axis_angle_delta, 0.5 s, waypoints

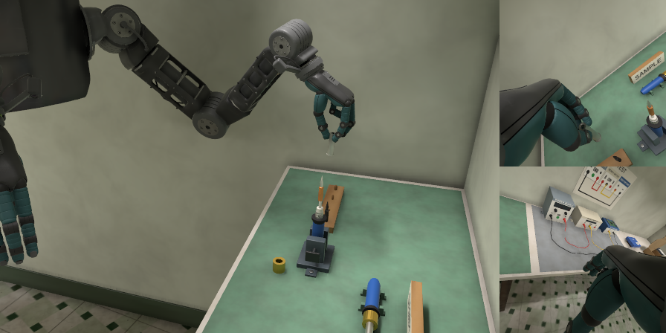R 605 -85 286, 0 0 -100, 100 0 0, 96, tips 15 -12 123, 21 106 124, 4 106 125, -13 107 122. L 504 558 253, 1 1 -100, -81 -59 -1, 5, tips 15 -36 124, 24 -56 125, 6 -56 125, -10 -42 56. Base. Camera 1217 -104 633, -76 48 -43, 53 85 0

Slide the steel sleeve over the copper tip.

right position: 0.0 0.0 0.0
left position: 7.5 -8.6 1.0; rotation: 0.05 -0.18 -0.98 3.7; gripper: 0.0; thumb: 0.0 -0.7 -0.2; index: -0.1 0.4 -0.1; middle: 0.0 0.4 -0.2; ring: 0.0 0.0 0.0
base: 0.0 0.0 0.0
